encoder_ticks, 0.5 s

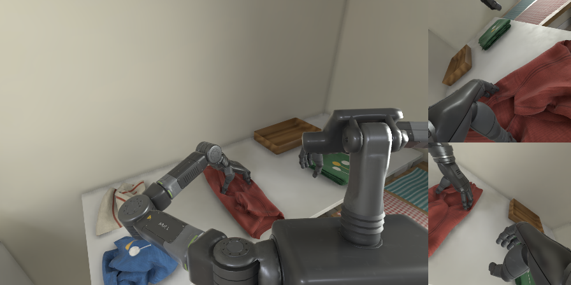R joints 131 39 -92 122 -101 76 -111, 486 -71 142, 1 0 -100, 95 31 1, 41, tips 15 19 124, 21 75 126, 5 75 125, -13 76 122, -28 78 109. L joints 88 53 -65 101 92 -66 -18, 556 180 17, 1 0 -100, -47 88 0, 96, tips 15 13 123, 21 -106 124, 4 -109 125, -13 -107 122, -28 -105 102. Torso joints 113. Base. Camera -189 249 675, 86 1 -51, -2 -100 -5
3544,2497,997,3439,901,2911,781,41,15,19,124,21,75,126,5,75,125,-13,76,122,-28,78,109,3052,2652,1308,3202,3094,1293,1843,96,15,13,123,21,-106,124,4,-109,125,-13,-107,122,-28,-105,102,113,0,0,2048

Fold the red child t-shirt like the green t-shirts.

3540,2492,998,3433,901,2905,770,41,15,19,124,21,75,126,4,75,125,-13,76,122,-28,78,109,3070,2649,1316,3200,3105,1272,1848,96,15,13,123,21,-106,124,3,-105,126,-13,-107,122,-28,-105,102,113,0,0,2048
